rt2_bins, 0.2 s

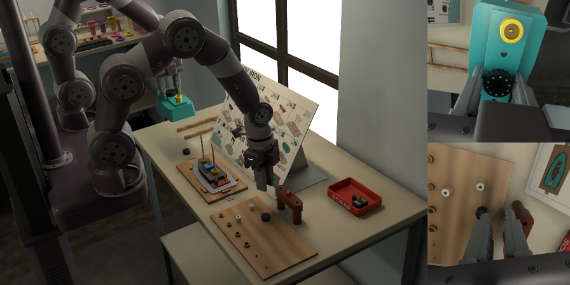R 422 -271 919, 4 -2 -100, 92 40 3, 20. L 359 189 1041, 0 0 -100, -100 0 0, 42. Base. Camera -113 -1151 1664, 36 79 -51, 88 -46 -10

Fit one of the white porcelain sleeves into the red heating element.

0 110 135 114 130 132 71 202 128 128 128 128 128 128 170 128 128 128
